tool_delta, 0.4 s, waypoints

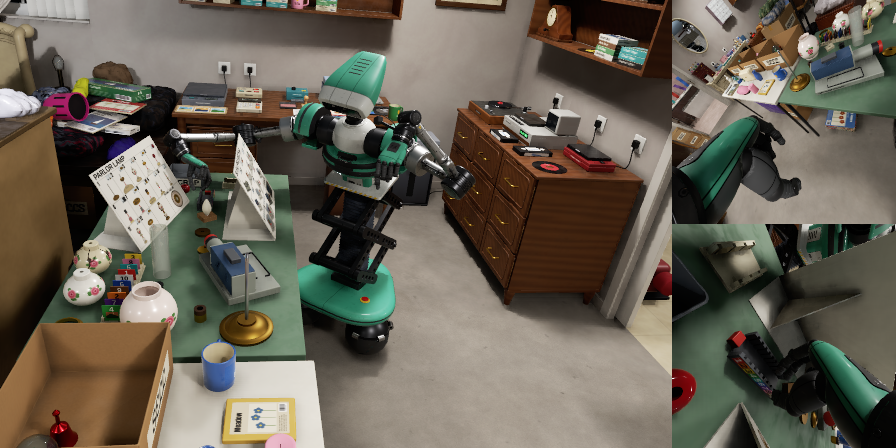R -482 894 1943, 7 88 -48, 99 -1 12, 22, tips 15 28 125, 24 65 126, 6 65 125, -10 40 66, -21 39 59. L 208 656 1577, -1 100 0, 51 1 86, 37, tips 15 -11 124, 15 -83 126, 6 -43 74, -10 -40 66, -21 -39 60. Base. Camera 1701, 4 46 89, 100 -8 0

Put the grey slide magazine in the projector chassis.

R522501536501497499499t500500500m500500500r500500500l500501500 L500500501500500500501t499500500i500500500m500500500r500500499l500500500 B500500500
